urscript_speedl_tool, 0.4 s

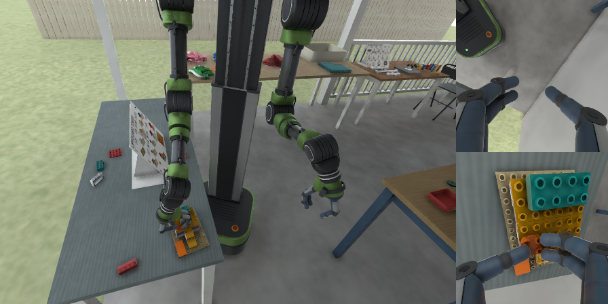R -134 824 478, 24 97 10, 86 -26 44, 12, tips 0 -11 124, 12 18 131, -12 18 131. L 351 609 444, 0 100 0, 67 0 -74, 38, tips 0 28 146, 12 -26 146, -12 -27 147. Base. Camera 879, 5 65 76, 100 -8 0

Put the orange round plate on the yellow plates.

speedl(in_tool([-0.002, 0.000, -0.006, 0.04, 0.01, 0.01]), a=5) # right
rq_move(254) # right
set_thumb([0.000, 0.000, 0.000]) # right
set_index([0.000, 0.000, 0.000]) # right
set_middle([0.000, 0.000, 0.000]) # right
speedl(in_tool([-0.001, 0.001, 0.001, 0.00, 0.00, 0.00]), a=5) # left
rq_move(180) # left
set_thumb([0.000, 0.000, 0.000]) # left
set_index([0.000, 0.000, 0.000]) # left
set_middle([0.000, 0.000, 0.000]) # left
set_base([0.000, 0.000, 0.000])
